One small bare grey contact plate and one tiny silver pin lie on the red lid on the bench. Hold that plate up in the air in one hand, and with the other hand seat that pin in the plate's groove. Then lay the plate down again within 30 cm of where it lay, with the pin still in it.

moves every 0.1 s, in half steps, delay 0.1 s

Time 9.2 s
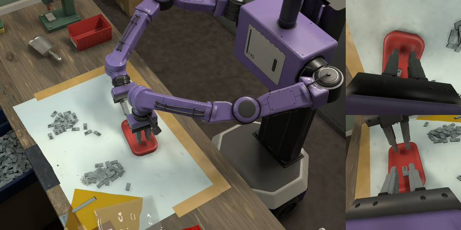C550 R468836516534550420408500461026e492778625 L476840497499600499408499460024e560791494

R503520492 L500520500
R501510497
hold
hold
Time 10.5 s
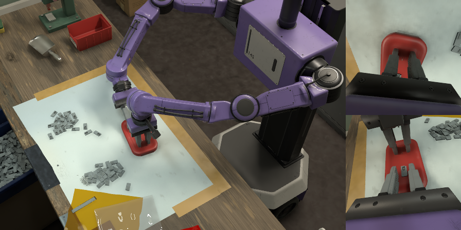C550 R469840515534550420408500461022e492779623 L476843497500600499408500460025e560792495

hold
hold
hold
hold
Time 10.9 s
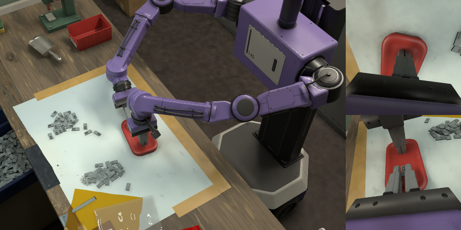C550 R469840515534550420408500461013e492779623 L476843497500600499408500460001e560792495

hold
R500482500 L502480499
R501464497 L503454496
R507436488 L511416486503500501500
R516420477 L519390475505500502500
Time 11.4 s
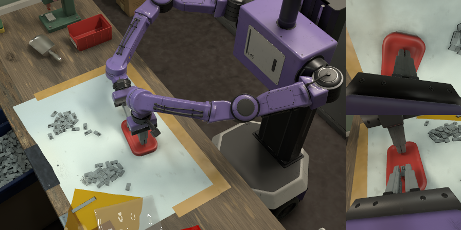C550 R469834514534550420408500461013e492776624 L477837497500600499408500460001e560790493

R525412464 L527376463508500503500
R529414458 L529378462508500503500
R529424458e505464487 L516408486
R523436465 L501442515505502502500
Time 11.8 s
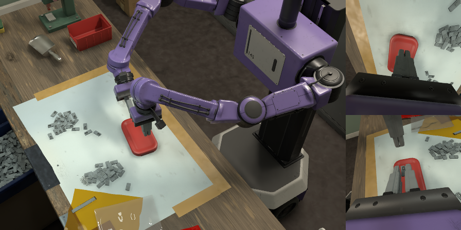C550 R473820508534550420408500461013e493768622 L481817491498600503408499460001e563782484

R516454477 L491476533
R508472485 L490496531
R505486491 L493502519
L497502508
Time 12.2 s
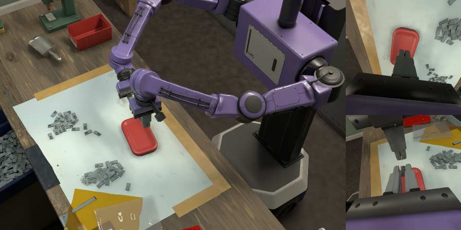C550 R475814504534550420408500461013e494765621 L479814496498600505408500461001e562780487

R502498499
hold
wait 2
L498504505
L495506509500498500500
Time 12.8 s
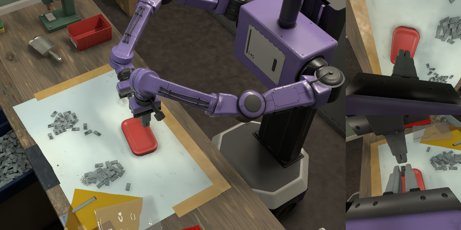C550 R476813504534550420408500461013e494765621 L479814496498600505408500461001e561780487

L495508513
L495510513
L497510508
hold
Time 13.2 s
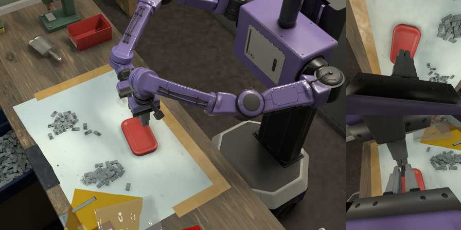C550 R476813504534550420408500461013e494765621 L478816498498600505408500460001e561780489

L498504501
hold
hold
hold
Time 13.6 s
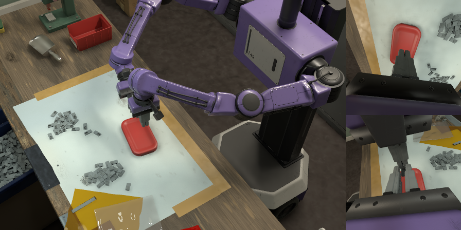C550 R475814504534550420408500461013e494765621 L478816499498600505408500460001e561781489

L501498502
hold
L501500502
L501502502
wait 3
L500500500499500498510
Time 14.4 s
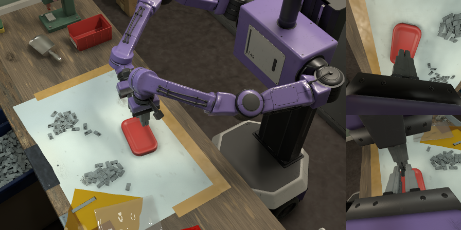C550 R476814504534550420408500461013e494765620 L478816499498600505408500460001e561781489

L500500500499500498507
hold
hold
hold
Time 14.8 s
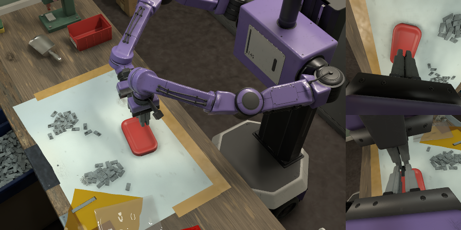C550 R476814504534550420408500461013e494765620 L478816499498600504408500460007e560780490

hold
R497506504 L506490484500500504500
R494516510 L513480467501500511500
R490530516 L519478451500500522500
R488538521 L520480444498500534500e551568407
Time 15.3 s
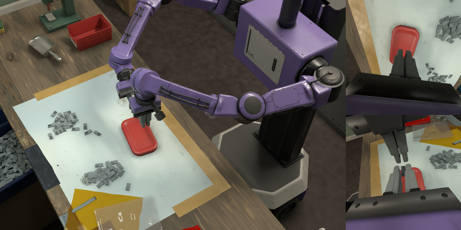C550 R475815505534550420408500461013e494765621 L479814496494600504408497460007e562781486

R485542525 L520484444496500544500e563582408
R483544526 L518484445495500546504
R483546526 L517484448495500546500e570568429
R483546526 L515484453495500546505e573554434
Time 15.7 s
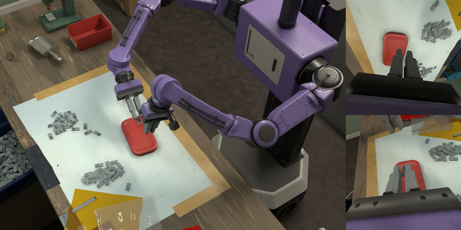C550 R472822509534550420408500461013e493769623 L482811486470595502412473460011e572794470

R485546525 L513484456496500548500e577548439
R485546525 L512482461496500548505e580542444
R489548519 L511480462496500548500e580534449
R492550515 L512480464495500546504e581530455
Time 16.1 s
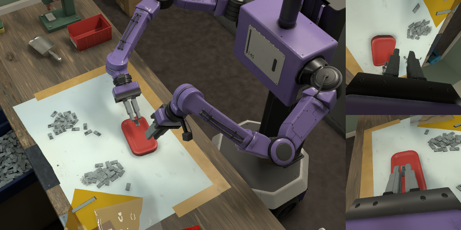C550 R470830514534550420408500461013e493773624 L484808478444583500424448461021e585803460

R494546507 L510484469496500539500e571518462
R497540504 L508486474498500532505e561514471
R500528500501500502500 L505490482498500523500e545506479
R500518500 L504492489499500516500e531504485
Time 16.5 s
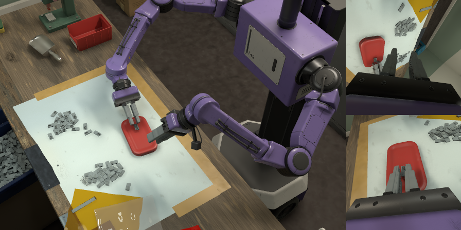C550 R469838515534550420408500461013e492778624 L486805473426567498438431462030e597806453

Le518502491
L501498497500502504500
hold
hold
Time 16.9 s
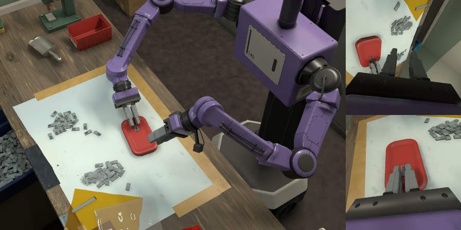C550 R469840515534550420408500461013e492779623 L486805472423563498442428463030e601807451

hold
R500502500502500499517
hold
R500500500
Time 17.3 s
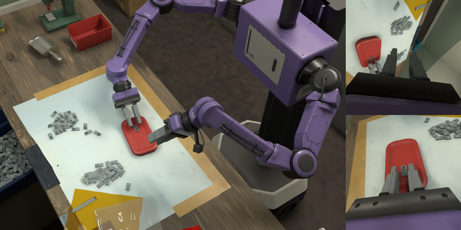C550 R469840515534550421408500461030e492779623 L486805472422563498442428463030e601807451

hold
R501496502
R498486505
R494472512
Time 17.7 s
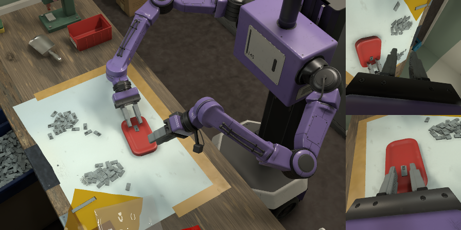C550 R469839515534550421408500461030e492778623 L486805472422563498442428463030e601807451

R488452526
R484436541
R480426551
R477426555
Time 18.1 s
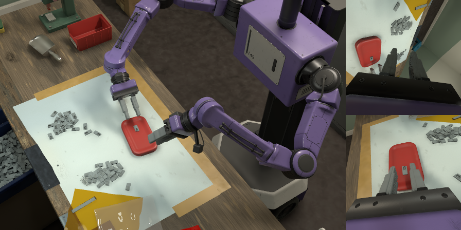C550 R466830521534550420408500461030e493773629 L486805472422563498442428463030e601807451

R481442544
R486460531
R494478516
hold
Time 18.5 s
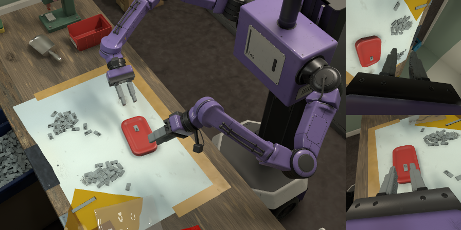C550 R464822527534550421408500461030e495770634 L486805472422563498442428463030e601807451

hold
hold
hold
hold
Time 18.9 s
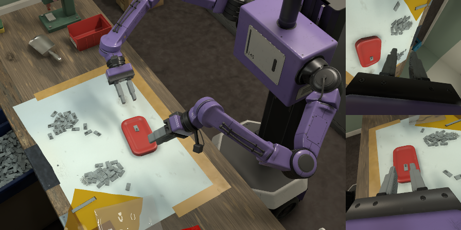C550 R463821528534550421408500461030e495769634 L486805472422563498442428463030e601807451

hold
hold
hold
hold
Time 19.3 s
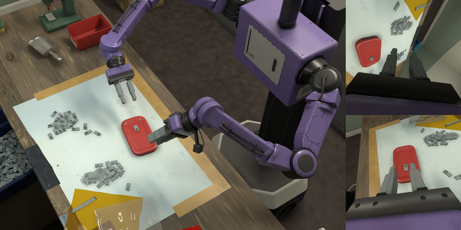C550 R463821528534550421408500461030e495769634 L486805472422563498442428463030e601807451

done
